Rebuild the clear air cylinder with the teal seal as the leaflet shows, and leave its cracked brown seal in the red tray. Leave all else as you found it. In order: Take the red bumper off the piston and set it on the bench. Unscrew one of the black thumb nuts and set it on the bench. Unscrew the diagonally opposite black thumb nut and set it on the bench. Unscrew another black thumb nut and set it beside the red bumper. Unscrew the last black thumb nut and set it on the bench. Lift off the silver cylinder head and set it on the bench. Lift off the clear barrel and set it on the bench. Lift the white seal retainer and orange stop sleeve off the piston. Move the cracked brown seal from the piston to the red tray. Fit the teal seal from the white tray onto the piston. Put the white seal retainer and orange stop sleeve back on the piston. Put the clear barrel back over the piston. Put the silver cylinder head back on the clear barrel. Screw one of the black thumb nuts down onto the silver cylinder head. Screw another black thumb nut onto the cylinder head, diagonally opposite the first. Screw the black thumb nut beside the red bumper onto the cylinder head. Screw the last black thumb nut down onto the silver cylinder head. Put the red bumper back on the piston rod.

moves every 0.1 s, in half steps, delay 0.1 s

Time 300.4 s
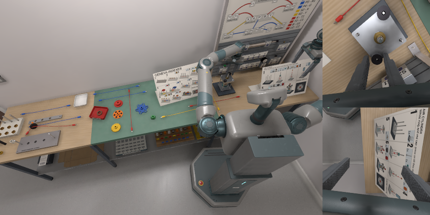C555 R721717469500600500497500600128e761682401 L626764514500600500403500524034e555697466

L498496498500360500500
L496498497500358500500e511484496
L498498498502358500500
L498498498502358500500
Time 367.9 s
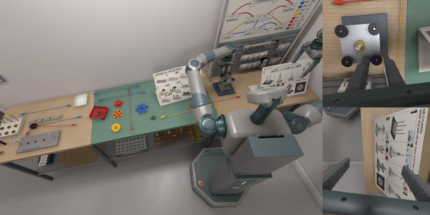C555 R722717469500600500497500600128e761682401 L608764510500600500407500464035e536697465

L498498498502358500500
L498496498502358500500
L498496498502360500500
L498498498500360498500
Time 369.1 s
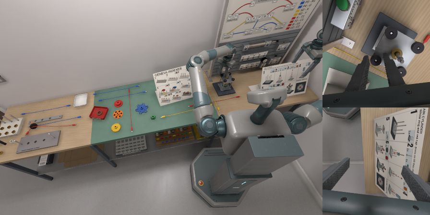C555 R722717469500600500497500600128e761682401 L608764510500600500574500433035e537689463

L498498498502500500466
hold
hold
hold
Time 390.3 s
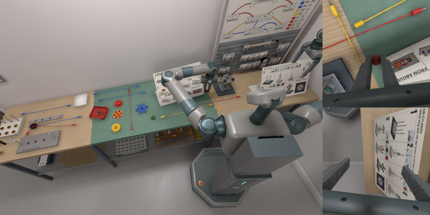C555 R722717469500600500497500600128e760683401 L575778481500600500400500503021e495706453

L623406560502482498500
L623406560502482498500
L623406560502484498500
L619408559502484500500
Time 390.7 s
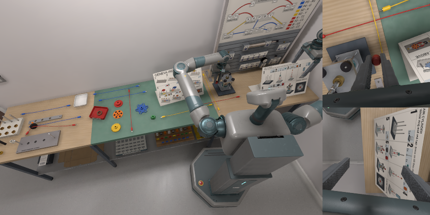C555 R722717469500600500497500600128e760683401 L598761493500600499400500491021e522695462

L614414556502484500500
L589444545502486498500
L563474530502490498500
L532496516
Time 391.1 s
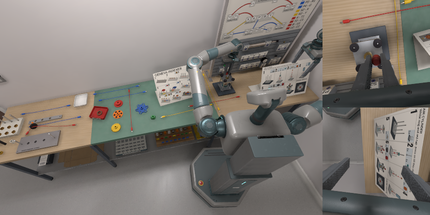C555 R722717469500600500497500600128e760683401 L614749501499600499401499484021e539690463

L513500507
hold
hold
hold
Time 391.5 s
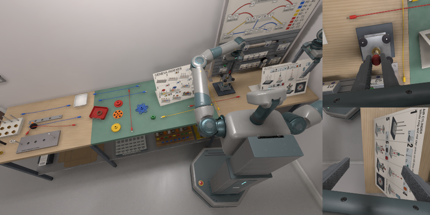C555 R721717469500600500497500600128e760683401 L618749503500600500402500481021e543690464

hold
hold
L496508497
L496518497
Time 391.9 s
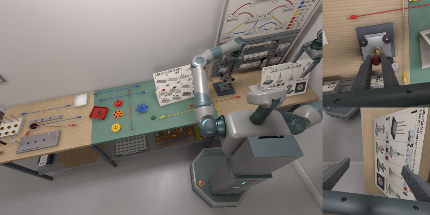C555 R722717469500600500497500600128e760683401 L619749503500600500402500481021e543690464

L496528497
L498528498
L498520498
hold
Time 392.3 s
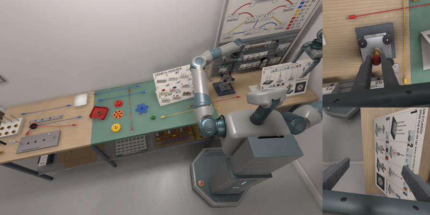C555 R722717469500600500497500600128e760683401 L619752503500600500402500481021e543692464

hold
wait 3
L498506498
L498514498
L498520498
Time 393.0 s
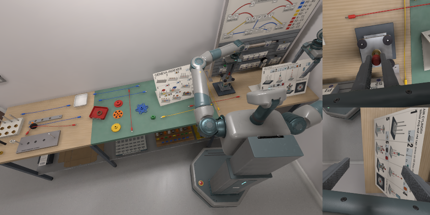C555 R722717469500600500497500600128e760683401 L619754503500600500402500481021e543693465

L498526500
L498528500
L498524500
L498516500
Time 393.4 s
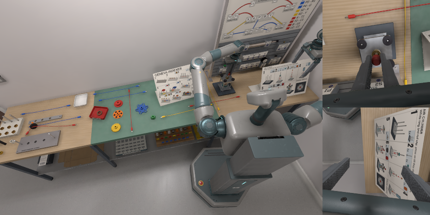C555 R721717469500600500497500600128e760683401 L619754503500600500402500481021e543694465

L498508500e502496498
L498498500e504494499
L498490498
L498490498
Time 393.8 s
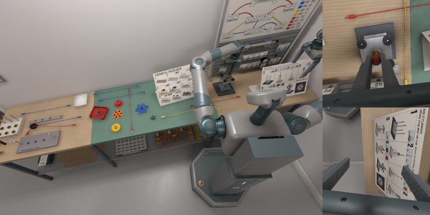C555 R722717469500600500497500600128e760683401 L619754503500600500402500481021e543693464

hold
L499490496
hold
hold
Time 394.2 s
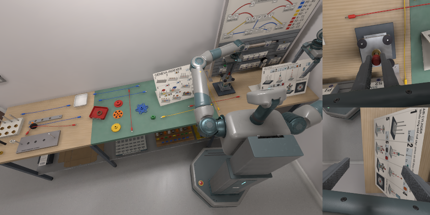C555 R722717469500600500497500600128e760683401 L619753503500600500402500481021e543692464

hold
L498502500
L498506498
hold
L498502498500500500523
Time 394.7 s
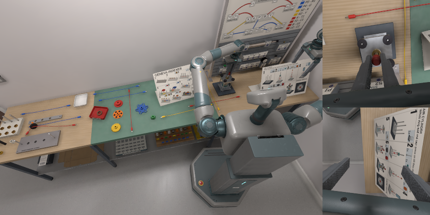C555 R722717469500600500497500600128e760683401 L619754503500600500402500481021e543692464

hold
hold
hold
L496494497
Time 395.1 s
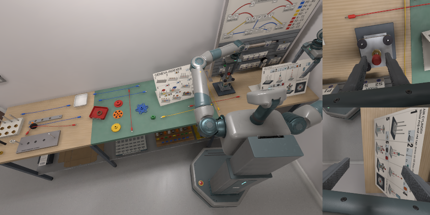C555 R722717469500600500497500600128e760683401 L619754503500600500402500481044e543693464

L496476497
L497450493500500500516
L502418480
L506396458500500500535
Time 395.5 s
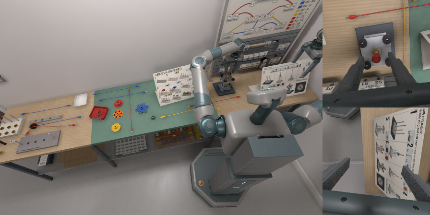C555 R722717469500600500497500600128e760683401 L619750503500600500402500481060e543691464

L511396429
L516410405500500500520
L514434405
L511450419500500500500e497458481
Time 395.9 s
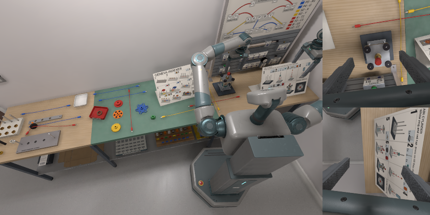C555 R722717469500600500497500600128e760683401 L621734492500600500402500481111e543682461

L506470448e500474488
hold
hold
hold
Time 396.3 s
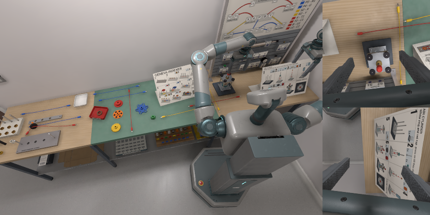C555 R722717469500600500497500600128e760683401 L622729484500600500402500481111e542676458

hold
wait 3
L497498495
hold
hold
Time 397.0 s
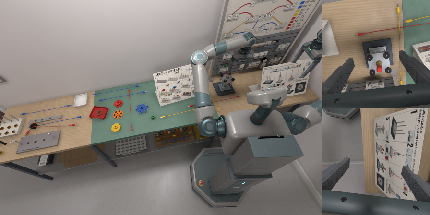C555 R722717469500600500497500600128e760683401 L622729484500600500402500481111e542676458

hold
L498498498
hold
hold
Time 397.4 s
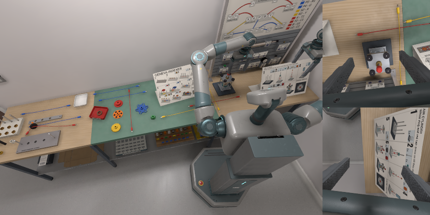C555 R722717469500600500497500600128e760683401 L622729484500600500402500481111e542676458

hold
hold
hold
hold
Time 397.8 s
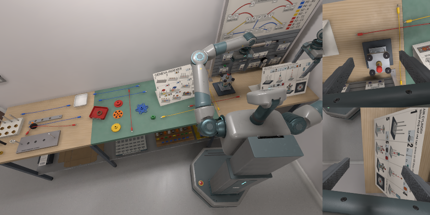C555 R722717469500600500497500600128e760683401 L622729484500600500402500481111e542676458

done
